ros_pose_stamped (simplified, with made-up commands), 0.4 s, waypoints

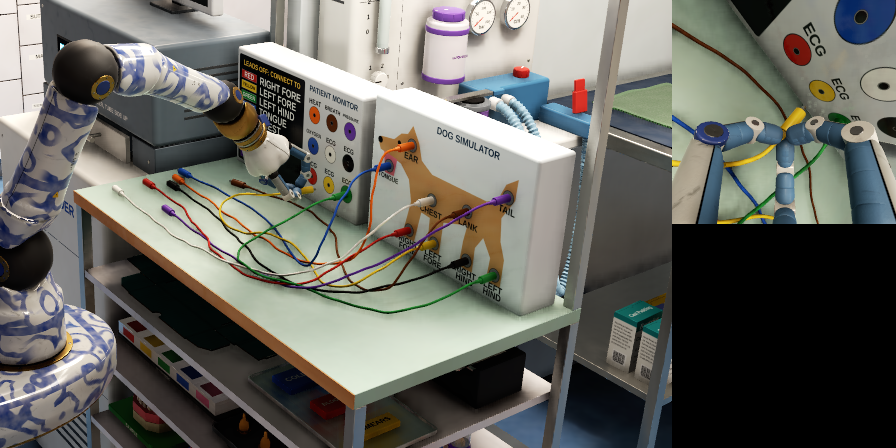R 602 -15 55, 63 -7 -77, 28 -91 31, 5, tips 0 -10 133, 10 6 131, -8 6 134. Base. Camera -543 -1580 842, 57 72 -40, 80 -60 5
pose: {position: {x: 0.6025, y: -0.0155, z: 0.0554}, orientation: {x: 0.922, y: 0.188, z: 0.322, w: 0.101}}
gripper: {position: 0.0047}
thumb: {thumb_x: 0.0000, thumb_y: -0.0102, thumb_z: 0.1331}
index: {index_x: 0.0098, index_y: 0.0055, index_z: 0.1314}
middle: {middle_x: -0.0076, middle_y: 0.0057, middle_z: 0.1338}
base: {forward: 0.0000, left: 0.0000, turn_left: 0.000}

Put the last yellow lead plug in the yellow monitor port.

pose: {position: {x: 0.6190, y: -0.0161, z: 0.0515}, orientation: {x: 0.918, y: 0.196, z: 0.328, w: 0.104}}
gripper: {position: 0.0016}
thumb: {thumb_x: 0.0000, thumb_y: -0.0088, thumb_z: 0.1320}
index: {index_x: 0.0097, index_y: 0.0056, index_z: 0.1317}
middle: {middle_x: -0.0055, middle_y: 0.0038, middle_z: 0.1324}
base: {forward: 0.0001, left: 0.0000, turn_left: 0.000}
